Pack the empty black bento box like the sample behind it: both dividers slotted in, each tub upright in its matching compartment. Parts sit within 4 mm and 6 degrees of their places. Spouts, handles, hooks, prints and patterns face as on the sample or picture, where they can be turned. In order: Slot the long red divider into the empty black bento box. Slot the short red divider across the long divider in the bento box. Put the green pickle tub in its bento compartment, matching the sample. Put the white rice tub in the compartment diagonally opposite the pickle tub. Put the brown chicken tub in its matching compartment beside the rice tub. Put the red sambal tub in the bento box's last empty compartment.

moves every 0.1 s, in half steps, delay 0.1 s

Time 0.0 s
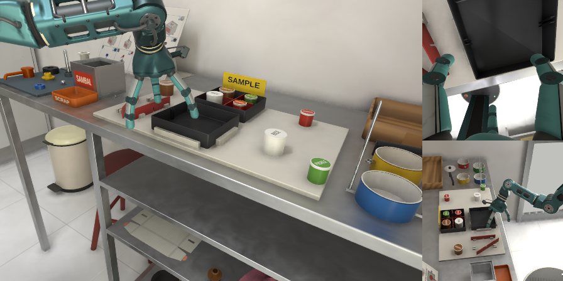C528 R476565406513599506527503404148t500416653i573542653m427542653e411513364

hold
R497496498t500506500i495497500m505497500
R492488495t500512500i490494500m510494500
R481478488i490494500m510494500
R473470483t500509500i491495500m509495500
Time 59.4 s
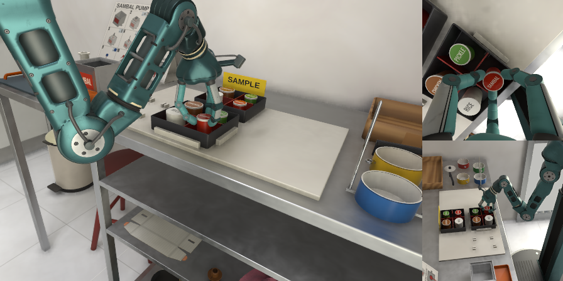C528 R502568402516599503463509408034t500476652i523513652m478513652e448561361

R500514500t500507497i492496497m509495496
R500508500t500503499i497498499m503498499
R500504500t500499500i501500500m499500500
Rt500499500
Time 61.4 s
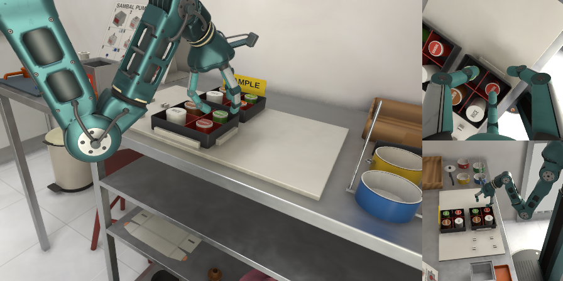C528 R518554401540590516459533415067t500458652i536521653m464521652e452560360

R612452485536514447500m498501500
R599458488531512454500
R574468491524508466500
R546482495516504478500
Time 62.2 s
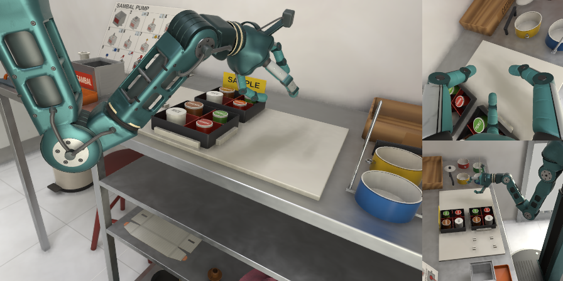C528 R542543398570564531470566431069t500457652i537521653m463521652e448561355

hold
hold
hold
hold
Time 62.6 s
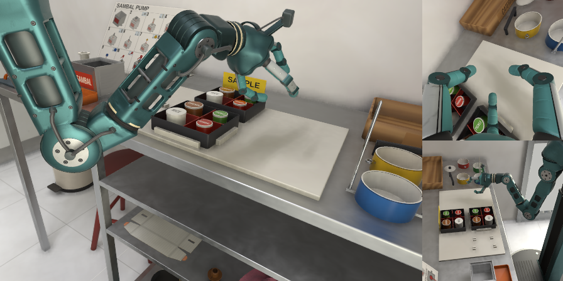C528 R542543398570564531470566431069t500457652i537521653m463521652e448561355

hold
hold
hold
hold
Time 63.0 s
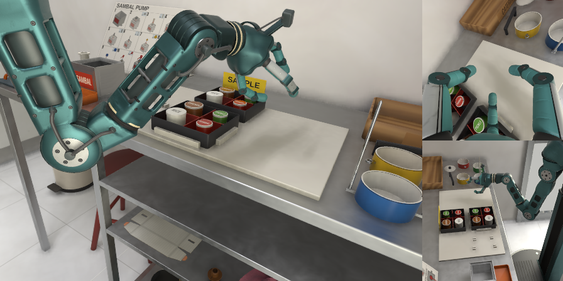C528 R542543398570564531470566431069t500457652i537521653m463521652e448561355

done
